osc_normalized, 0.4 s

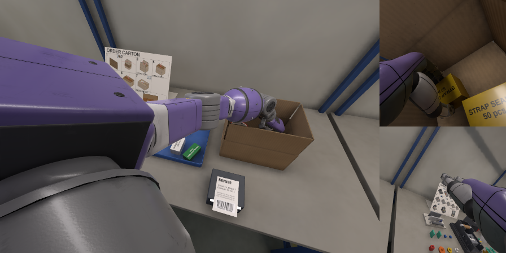R 467 -369 331, 49 8 -87, 85 15 50, 30, tips 55 104 74, 26 144 97, 4 153 102, -18 147 95. L 625 168 43, 5 14 -99, -70 71 7, 45, tips 15 -16 124, 21 -76 126, 4 -76 125, -12 -76 122. Base. Head 51 48. Camera 69 61 601, 42 52 -75, 77 -63 0

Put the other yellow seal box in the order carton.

[0.000, 0.000, 0.000, 0.000, 0.000, 0.000, 0.39, 0.000, 0.000, 0.000, 0.000, 0.000, 0.000, 0.000, 0.000, 0.000, 0.000, 0.000, 0.000, 0.000, 0.000, 0.000, 0.000, 0.000, 0.000, 0.06, -0.003, 0.088, 0.012, 0.002, -0.063, 0.008, 0.001, -0.024, 0.003, -0.003, -0.023, 0.006, 0.000, 0.000, 0.000, 0.000, 0.000]
